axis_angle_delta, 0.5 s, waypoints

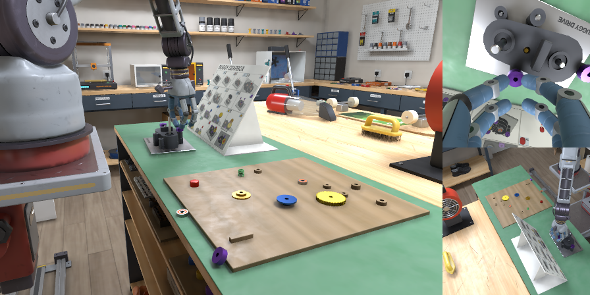R 605 454 78, 7 4 -100, -28 96 2, 14, tips 19 -16 146, 18 15 147, -18 15 147, -18 -15 146. Base. Camera 288 -566 289, 39 88 -27, 91 -41 0

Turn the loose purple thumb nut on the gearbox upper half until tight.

position: -1.2 1.2 0.0; rotation: 0.01 0.00 1.00 62.4; gripper: 1.4; thumb: 0.0 0.1 0.0; index: 0.0 0.0 0.0; middle: 0.0 -0.1 0.0; ring: 0.0 0.1 0.0
base: 0.0 0.1 0.0
